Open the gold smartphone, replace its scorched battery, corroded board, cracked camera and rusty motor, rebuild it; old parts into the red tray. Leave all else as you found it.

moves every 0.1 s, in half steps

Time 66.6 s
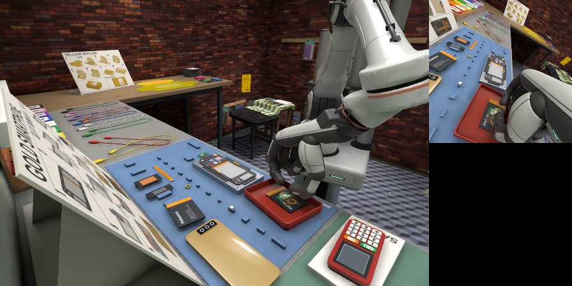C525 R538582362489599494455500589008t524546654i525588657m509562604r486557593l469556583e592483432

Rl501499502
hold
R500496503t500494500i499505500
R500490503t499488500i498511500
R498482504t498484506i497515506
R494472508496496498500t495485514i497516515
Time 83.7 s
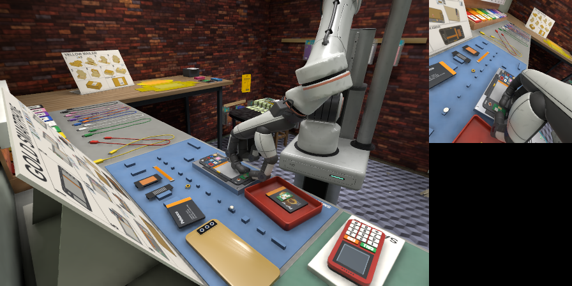C525 R519584380492599489433503575005t525547654i525584656m509563592r486560581l469558574e592477449

Ri499503501
R500500503i499503501
R500498503i499503501
R500492503
R505486503501506502500
R517480504504516502500m500499504r500499502l500499502
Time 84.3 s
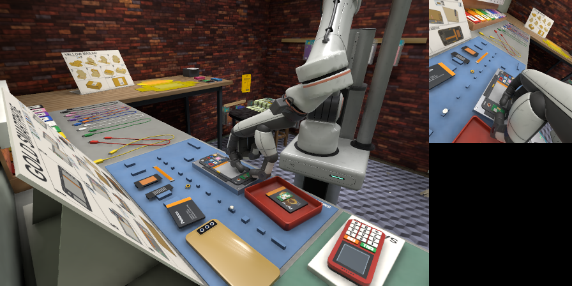C525 R519583381491599490435502576008t525546654i525588657m509563592r486560581l469558574e593477449

R521484503506518500500m500499508r500498506l501497504
Ri500499500m500499510r500499505l501497505
Rm500500508l501497504
Rt500500501m500500503r500500503l501499504
Rm500500503
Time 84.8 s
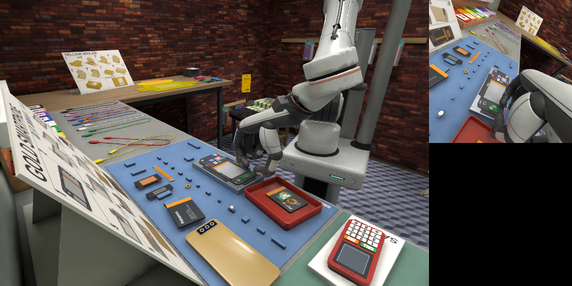C525 R521581381490599493441500581007t525546654i525587657m509561603r486558588l470554580e592478448

R491502511503502495500r500500503l501500502
R476508524511504485500r500500503l500500502
R473514524511504482500m500501501r500500503
R486514512l500501502
R497508505502500499500r500499502
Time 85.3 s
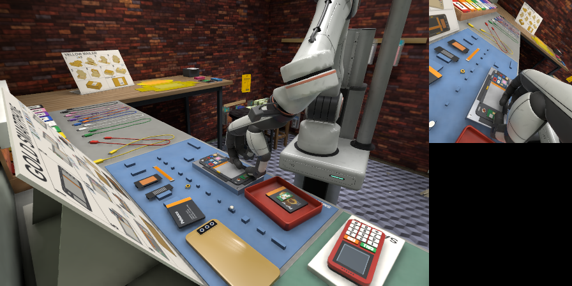C525 R518584385500600499443500582007t525546655i525587657m509562605r486558592l469555584e588479444

R501502504
R500502506
R501502507
R501502507
R500502506
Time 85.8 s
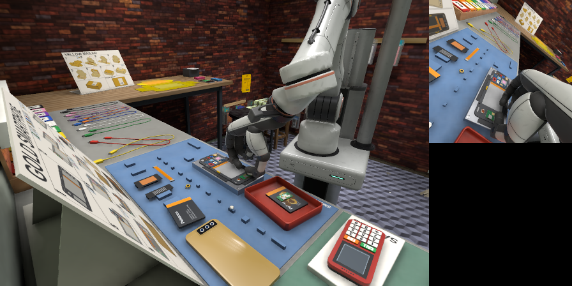C525 R517584386500600500443500582007t525547655i525587657m509562605r486557593l470555585e588479444

R501500504
R500492503
R511486491497498505500t499499500
R526482472490496516500
R530484471489496518500
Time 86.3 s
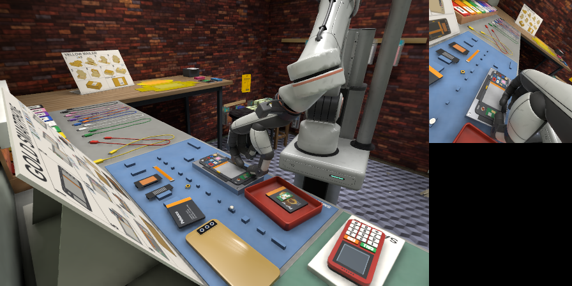C525 R520582383494600496442499581007t524546655i525587657m509562605r486557593l470555585e591478446

R517492486
hold
hold
hold
R492494515498500501500t500501500
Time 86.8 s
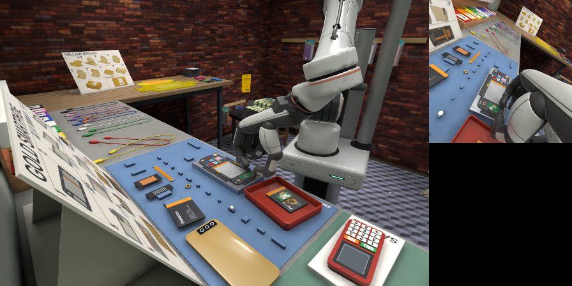C525 R521581381491599494441499581008t524546655i525587657m509562605r486557593l470555585e592478447

R481492530497502503500t501504498i501496498m500500499r500500499l501500499
R468494549497502503500t500502500i500497500m500500501r500500501l501500500
R459496562497502503500t501502499i501497499m499500500r499500500
R451498572498502504500t501507498i501493497m500500497r500500497l500501497
R451498574498502504500t500499500i500499500m500500501r500499500l500501500
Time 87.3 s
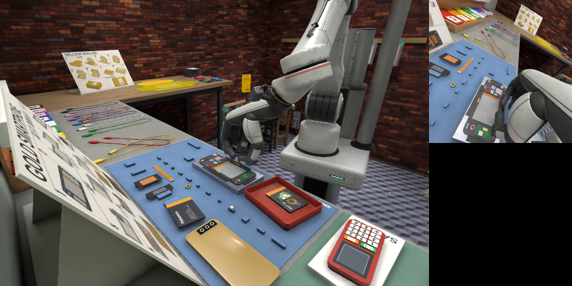C525 R513580393489599491442500582003t524549654i526584656m509562605r486557593l470555584e594476456

R455498570498502504500t500504499i500495499m500500499r500500499l500500499
R460500564498504504500t499498502i499503502m500500503r500500502l500500502
R470504545
R481504530501502504500
R492502515
